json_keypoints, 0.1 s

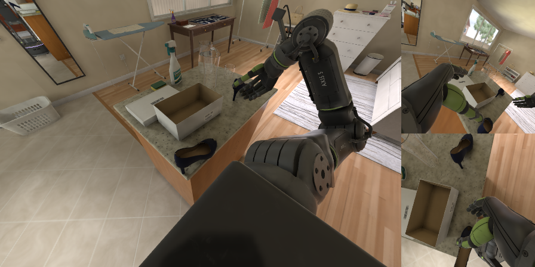R 268 -474 266, 59 53 -62, -2 -75 -66, 71, tips 15 6 125, 21 92 126, 4 93 125, -12 93 122, -27 94 107. L 377 48 430, -17 -90 -41, -95 26 -17, 96, tips 15 12 123, 21 -106 124, 4 -106 125, -13 -107 122, -28 -104 102. Camera 73 -58 532, 44 -47 -77, -73 -68 0
{"right": {"points": [197.7, -536.7, 340.2, 268.9, -439.6, 296.1, 267.0, -507.7, 236.2], "thumb": [15.1, 6.5, 125.3], "index": [21.0, 91.8, 126.0], "middle": [4.0, 92.7, 125.3], "ring": [-12.5, 92.8, 121.6], "little": [-27.3, 94.0, 107.4]}, "left": {"points": [397.8, 155.3, 478.9, 322.1, 63.0, 419.6, 432.4, 32.8, 439.5], "thumb": [15.0, 12.0, 123.1], "index": [21.1, -105.6, 124.2], "middle": [4.0, -106.2, 125.3], "ring": [-12.6, -106.9, 121.5], "little": [-28.2, -104.4, 102.2]}}

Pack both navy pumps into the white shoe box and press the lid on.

{"right": {"points": [193.8, -533.9, 305.8, 262.6, -429.7, 273.4, 247.0, -485.9, 198.5], "thumb": [15.1, 0.8, 124.3], "index": [21.0, 92.2, 125.2], "middle": [4.0, 92.0, 125.3], "ring": [-12.5, 92.6, 121.7], "little": [-27.2, 93.9, 107.6]}, "left": {"points": [397.8, 155.3, 478.7, 322.2, 62.9, 419.3, 432.4, 32.8, 439.3]}}
